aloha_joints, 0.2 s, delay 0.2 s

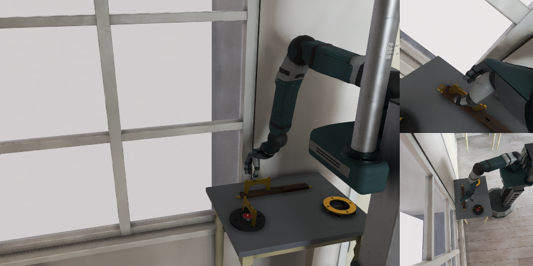R joints -18 73 99 -29 18, 565 187 112, -4 18 -98, 100 6 -3, 48, tips 15 15 125, 21 78 125, 4 79 125. Torso joints 874. Camera -710 718 863, 90 -22 -38, -24 -97 -1
[-0.308, 1.267, 1.736, -0.500, 0.315, 0.50, 0.015, 0.015, 0.125, 0.021, 0.078, 0.125, 0.004, 0.079, 0.125, 0.874]

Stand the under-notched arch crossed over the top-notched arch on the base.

[-0.288, 1.326, 1.692, -0.553, 0.365, 0.50, 0.016, 0.015, 0.125, 0.021, 0.078, 0.126, 0.004, 0.079, 0.125, 0.874]
